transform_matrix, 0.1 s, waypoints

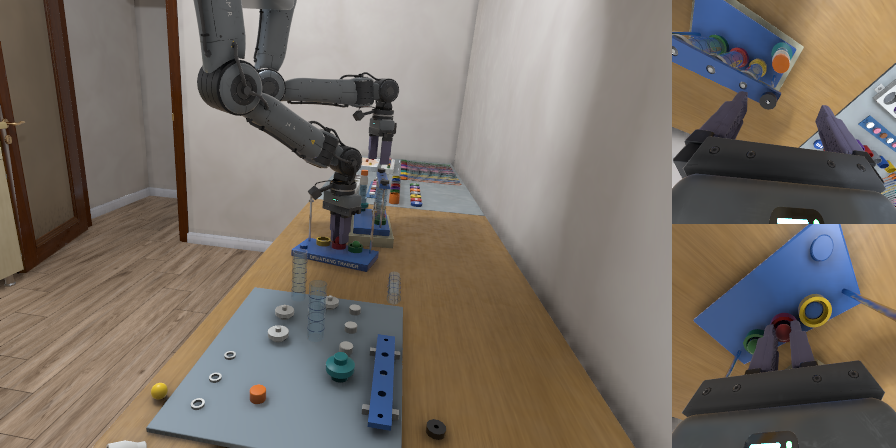R 241 77 49, 0 0 -100, -82 57 0, 21. L 310 386 222, 0 0 -100, -42 91 0, 94. Base. Camera 375 -958 428, -13 94 -31, 99 16 6
right matrix: -0.567 -0.824 0.004 0.241 -0.824 0.567 -0.001 0.077 -0.001 -0.004 -1.000 0.049; gripper: 0.021
left matrix: -0.906 -0.423 -0.001 0.310 -0.423 0.906 0.003 0.386 0.000 0.003 -1.000 0.222; gripper: 0.094
base: 0.000 0.000 0.000

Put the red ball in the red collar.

right matrix: -0.573 -0.819 0.003 0.241 -0.819 0.573 -0.002 0.077 0.000 -0.003 -1.000 0.049; gripper: 0.031
left matrix: -0.906 -0.423 -0.003 0.310 -0.423 0.906 0.004 0.385 0.001 0.005 -1.000 0.222
base: 0.000 0.000 0.001
